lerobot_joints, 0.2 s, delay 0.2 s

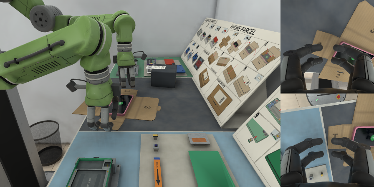R joints -5 -16 19 106 137 137 53, 383 -132 849, 2 15 -99, 11 98 15, 18, tips 18 -17 130, 18 17 130, -18 17 130, -18 -17 130. L joints -6 -40 79 54 151 111 -106, 415 134 851, 2 -12 -99, 24 -96 12, 22, tips 18 20 131, 18 -18 130, -18 -18 130, -18 18 131. Torso joints 773. Base. Camera 505 -590 1160, -4 90 -42, 100 4 -2
{"right_j1.pos": -5.2, "right_j2.pos": -15.9, "right_j3.pos": 18.8, "right_j4.pos": 106.3, "right_j5.pos": 137.4, "right_j6.pos": 136.7, "right_j7.pos": 53.0, "right_grip.pos": 14, "right_thumb_x.pos": 18.5, "right_thumb_y.pos": -17.1, "right_thumb_z.pos": 130.2, "right_index_x.pos": 18.4, "right_index_y.pos": 16.9, "right_index_z.pos": 130.3, "right_middle_x.pos": -18.4, "right_middle_y.pos": 17.1, "right_middle_z.pos": 130.2, "right_ring_x.pos": -18.4, "right_ring_y.pos": -16.9, "right_ring_z.pos": 130.3, "left_j1.pos": -6.0, "left_j2.pos": -40.3, "left_j3.pos": 78.7, "left_j4.pos": 54.4, "left_j5.pos": 150.6, "left_j6.pos": 110.7, "left_j7.pos": -105.8, "left_grip.pos": 18, "left_thumb_x.pos": 18.2, "left_thumb_y.pos": 20.3, "left_thumb_z.pos": 130.9, "left_index_x.pos": 18.4, "left_index_y.pos": -17.8, "left_index_z.pos": 130.5, "left_middle_x.pos": -18.4, "left_middle_y.pos": -17.6, "left_middle_z.pos": 130.4, "left_ring_x.pos": -18.4, "left_ring_y.pos": 17.6, "left_ring_z.pos": 130.7, "t1.pos": 773.2, "forward.pos": 0.0, "left.pos": 0.0, "turn_left.pos": 0.0}

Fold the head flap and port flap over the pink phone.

{"right_j1.pos": -7.3, "right_j2.pos": -15.8, "right_j3.pos": 15.7, "right_j4.pos": 106.9, "right_j5.pos": 142.3, "right_j6.pos": 130.8, "right_j7.pos": 60.8, "right_grip.pos": 14, "right_thumb_x.pos": 18.5, "right_thumb_y.pos": -17.5, "right_thumb_z.pos": 130.2, "right_index_x.pos": 18.4, "right_index_y.pos": 17.0, "right_index_z.pos": 130.3, "right_middle_x.pos": -18.4, "right_middle_y.pos": 17.2, "right_middle_z.pos": 130.1, "right_ring_x.pos": -18.4, "right_ring_y.pos": -17.0, "right_ring_z.pos": 130.3, "left_j1.pos": 2.2, "left_j2.pos": -36.8, "left_j3.pos": 79.8, "left_j4.pos": 45.6, "left_j5.pos": 154.4, "left_j6.pos": 109.8, "left_j7.pos": -136.2, "left_grip.pos": 14, "left_thumb_x.pos": 18.2, "left_thumb_y.pos": 17.9, "left_thumb_z.pos": 129.9, "left_index_x.pos": 18.4, "left_index_y.pos": -15.1, "left_index_z.pos": 129.5, "left_middle_x.pos": -18.4, "left_middle_y.pos": -14.9, "left_middle_z.pos": 129.4, "left_ring_x.pos": -18.4, "left_ring_y.pos": 15.7, "left_ring_z.pos": 130.0, "t1.pos": 774.3, "forward.pos": 0.2, "left.pos": -0.1, "turn_left.pos": 0.0}
